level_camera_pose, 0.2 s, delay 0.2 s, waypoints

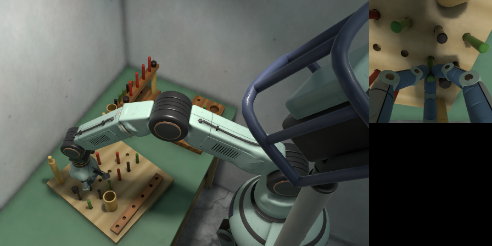R -268 1130 596, 0 100 0, -81 1 -59, 6, tips 0 -11 146, 10 5 146, -10 5 146. Camera 1207, 6 78 62, 100 -7 0
R433783399500600500419501441006t500500500i500500500m500500500

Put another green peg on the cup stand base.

R436775402500600500419501441000t500515492i480489487m519489487
